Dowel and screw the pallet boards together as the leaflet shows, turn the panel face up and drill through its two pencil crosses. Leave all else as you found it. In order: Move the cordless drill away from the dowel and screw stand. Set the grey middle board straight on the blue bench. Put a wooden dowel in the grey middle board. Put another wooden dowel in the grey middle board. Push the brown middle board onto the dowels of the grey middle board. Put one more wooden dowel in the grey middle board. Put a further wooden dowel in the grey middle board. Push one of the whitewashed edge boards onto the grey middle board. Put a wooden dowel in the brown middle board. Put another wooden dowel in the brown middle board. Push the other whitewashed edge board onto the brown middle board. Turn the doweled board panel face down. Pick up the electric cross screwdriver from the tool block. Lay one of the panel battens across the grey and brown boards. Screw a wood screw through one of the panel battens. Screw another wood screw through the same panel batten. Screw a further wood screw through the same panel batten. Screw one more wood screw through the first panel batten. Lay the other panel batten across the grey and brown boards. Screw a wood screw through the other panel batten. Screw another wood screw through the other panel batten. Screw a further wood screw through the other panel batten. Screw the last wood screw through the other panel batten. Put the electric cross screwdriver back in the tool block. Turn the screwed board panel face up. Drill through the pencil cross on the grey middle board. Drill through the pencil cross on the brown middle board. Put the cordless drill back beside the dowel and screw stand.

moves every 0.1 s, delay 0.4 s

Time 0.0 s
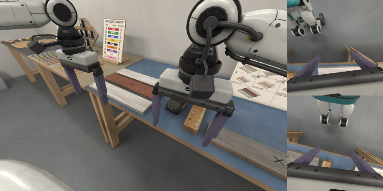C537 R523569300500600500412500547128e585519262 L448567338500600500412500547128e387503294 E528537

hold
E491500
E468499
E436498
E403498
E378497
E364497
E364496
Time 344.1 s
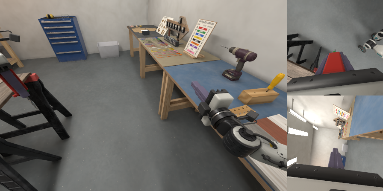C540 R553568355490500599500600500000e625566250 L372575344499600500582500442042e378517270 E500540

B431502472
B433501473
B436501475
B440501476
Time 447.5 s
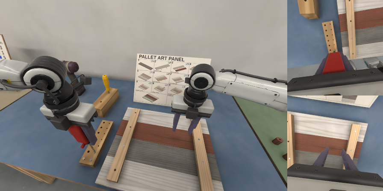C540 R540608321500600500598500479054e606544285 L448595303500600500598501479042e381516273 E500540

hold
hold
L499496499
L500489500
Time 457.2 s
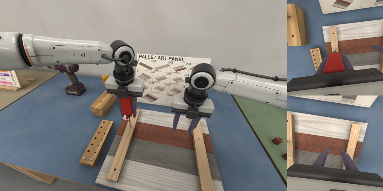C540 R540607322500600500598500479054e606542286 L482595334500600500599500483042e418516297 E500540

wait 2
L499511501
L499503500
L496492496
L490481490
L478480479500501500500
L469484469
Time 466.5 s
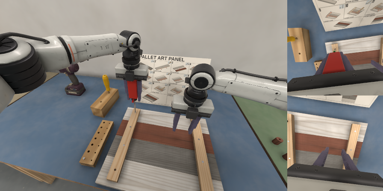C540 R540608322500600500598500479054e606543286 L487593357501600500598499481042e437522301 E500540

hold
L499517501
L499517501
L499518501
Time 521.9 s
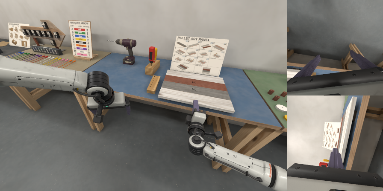C540 R573609370532500595500600500000e606586260 L462608345496593538401500489128e402516290 E500540

L503503499499498496500
L507506497497495492500e494503498
L512508496496493487500e492504497
L516509495495490482500e490507496
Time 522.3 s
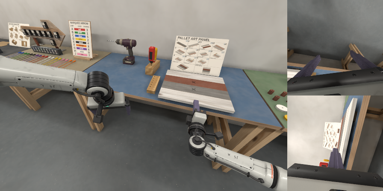C540 R573608369532500595500600500000e606586259 L462608345496593537401500489128e402516290 E500540

L519508496494486478500e486510494
L521505499493483474500e484512493
L523501502492481470500e482513491
L522495507492477467500e479515488
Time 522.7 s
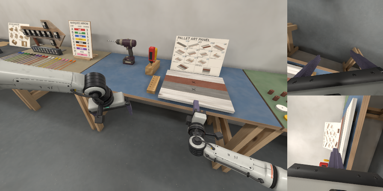C540 R572609369532500595500600500000e606586259 L466611343507594533403515480128e400518290 E500540

L517490513492474465500e478516486
L509482521492472463500e478515484
L499477529492469462500e479514483
L487473536493467462500e478516481
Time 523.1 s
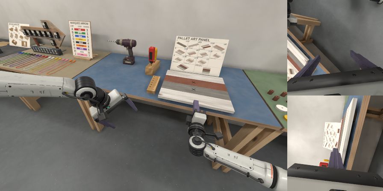C540 R572609369532500595500600500000e606586259 L476612343538588529426547452128e394523287 E500540

L472471540495467462500e480517479
L457471541496467463500
Re500502500 L443473540498466465500e482513479
L432475536500467467500e485508480
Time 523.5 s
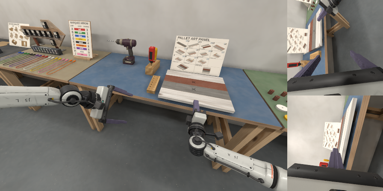C540 R572608369532500595500600500000e606586259 L478604354564563544490564424128e385529280 E500540

L425479530501469470500e487509481
L421484522502471474500e488509481
L422487514504473478500e490507483
L428490507505476481500e492507485
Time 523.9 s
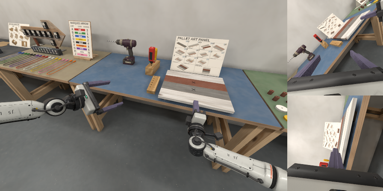C540 R572609369532500595500600500000e606586259 L461593370562533571553549431128e376536271 E500540

L437493502504480485500e493506486
L449496498504484488500e495502490
L462497497503488492500
L477498498502492496500
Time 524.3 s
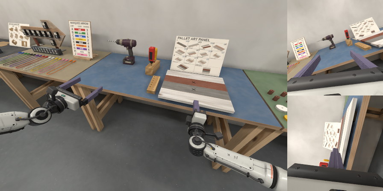C540 R572609369532500595500600500000e606586259 L423585380529509595594516470128e370539262 E500540

L490499499501496498500
hold
hold
hold
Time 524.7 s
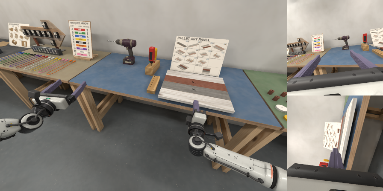C540 R572609369532500595500600500000e606586259 L404583380510501600600502490128e368541257 E500540

hold
hold
L501500500
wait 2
R500488489
R500476478
R501471474e518487491
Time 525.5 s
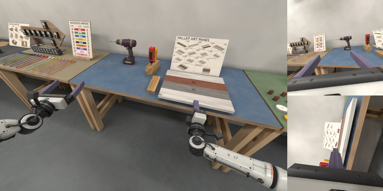C540 R572609369532500595500600500000e606586259 L401583380506500600600500494128e368541257 E500540

R501471474
R500472474
R500474476
R501484485
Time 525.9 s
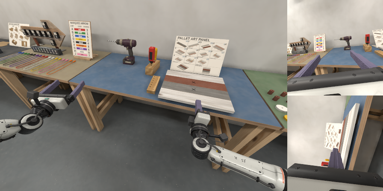C540 R572604364532500595500600500000e610585257 L401583380506500600600500494128e368541257 E500540

hold
hold
hold
hold
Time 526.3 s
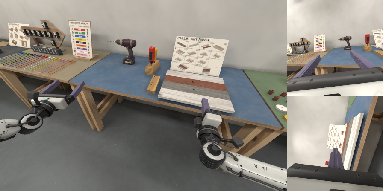C540 R572590352532501595500600499000e616580253 L401583380506500600600500494128e368541257 E500540

hold
hold
R500500501
hold
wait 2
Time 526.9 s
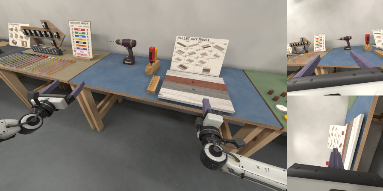C540 R572590351532500595500600500000e617579253 L401583380506500600600500494128e368541257 E500540

B502500499
B509500497
B518500494
B527500491
B536500489
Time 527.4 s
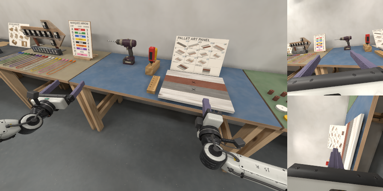C540 R573590352532500595500600500000e616579253 L401583380506500600600500494128e368541257 E500540

B544499486
B551499484
L501501501 B557499482
B561499480
